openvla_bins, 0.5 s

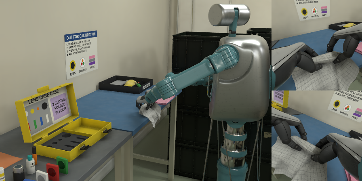R 82 95 2006, -24 97 -7, -91 -19 36, 15, tips 15 32 124, 21 62 125, 4 62 125. L 56 109 1953, 15 66 74, 91 19 -36, 11, tips 15 -34 124, 21 -60 126, 4 -61 125. Base. Camera 1462, 1 -97 -26

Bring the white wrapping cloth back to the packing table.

123 129 130 126 128 126 37 128 128 128 128 128 128 128 128 128 123 129 130 128 129 126 26 128 128 128 128 128 128 128 128 128 128 128 128
